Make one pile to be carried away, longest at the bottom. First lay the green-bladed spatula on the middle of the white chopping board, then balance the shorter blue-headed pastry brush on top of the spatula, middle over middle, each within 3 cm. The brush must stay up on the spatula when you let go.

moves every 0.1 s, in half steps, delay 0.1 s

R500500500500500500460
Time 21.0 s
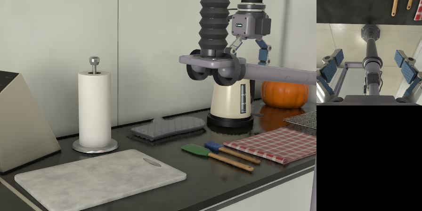C513 R553542512500600501577499564106

R501510512500500500460
R503526530500500500460
R505544549500500500460
R508558561500500500468
R507568567
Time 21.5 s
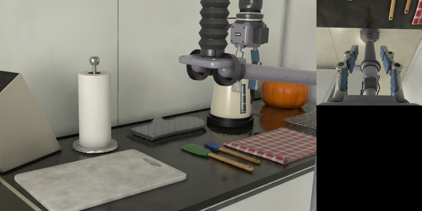C513 R553549519500600500577500564044

R507572567
R508574565
R506576561
R506578559500500500500
R506580557
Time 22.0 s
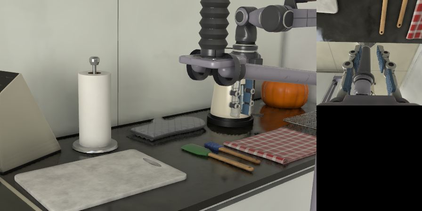C513 R556570537500600500577500564034

R507582555
R505584551
R504580545
R504572539
R503548526
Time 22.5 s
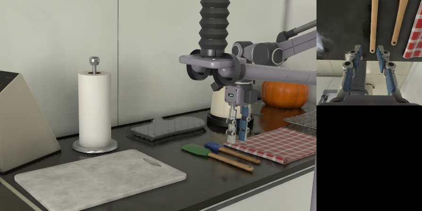C513 R557592551500600500577500564034

R501518510
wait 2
R500500500
hold
R498502504
R488510517
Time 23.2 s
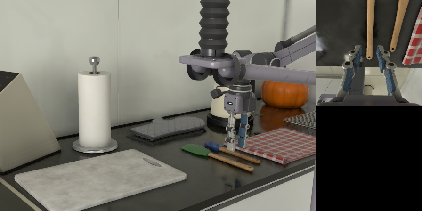C513 R558597553500600500577500564034

R477522530
R468530539
R468532539
R475534532
R482534522
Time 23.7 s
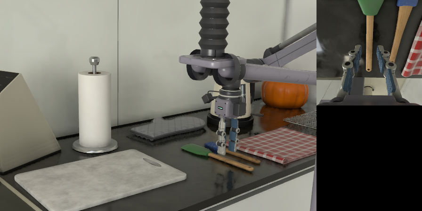C513 R551603562500600500577500564034

R489530513
R495522508
R498512502
hold
hold
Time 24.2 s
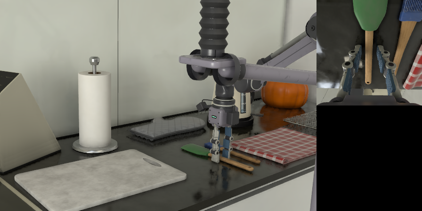C513 R549609564500600500577500564034

R500500500500500500466
hold
hold
hold
R500494500
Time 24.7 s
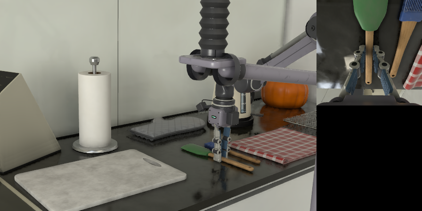C513 R549609564500600500577500564015

R498474500
R490452495
R466444480500492500500
R439450466500484500500
R420470458500482500500
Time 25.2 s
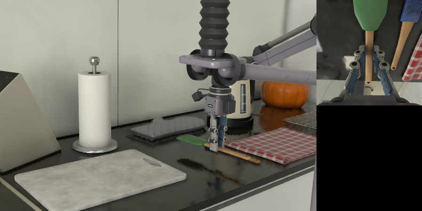C513 R543599562500600500574500567015

R410488453500480502500
R406498452500480502500
R406500452500480500500
R406500452500478500500
R408500451500478502500
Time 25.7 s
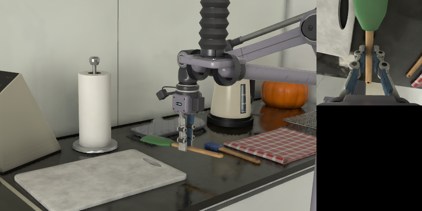C513 R516597548501600500558499581015

R408502451500480502500
R406502452500480502500
R406504452500480502500
R408504453500480502500
R408506451500478500500
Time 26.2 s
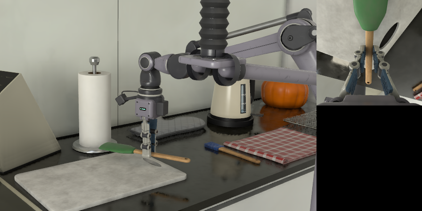C513 R491598535500600500542500591015

R410508453500480500500
R422510460500482502500
R441508470498486502500
R468504483
hold
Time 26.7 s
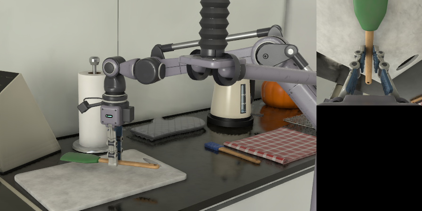C513 R473600525501600500528500596015

hold
hold
hold
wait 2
R502500502
hold
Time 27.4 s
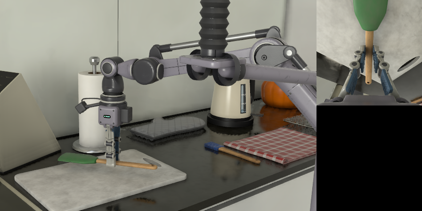C513 R472600525500600499528500596015

hold
hold
R488510499
R480520498
R484524496
